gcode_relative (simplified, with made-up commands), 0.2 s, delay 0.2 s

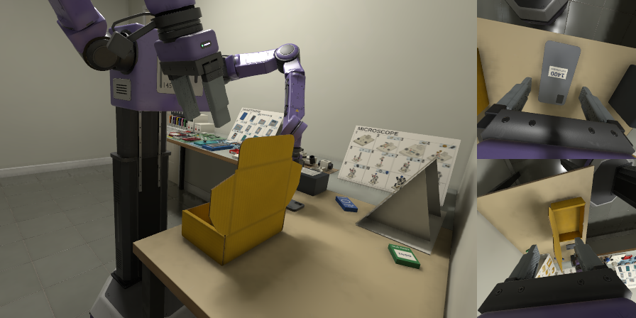R 527 -275 1071, 5 42 -91, -99 11 0, 70. L 475 194 806, 0 0 -100, 9 100 0, 94. Base. Camera 829 -576 1106, -58 78 -25, 78 61 9

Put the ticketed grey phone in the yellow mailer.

T2 G91 G1 X0.2 Y0.0 Z-14.4 A0.0 B0.0 C-0.1 S94.0
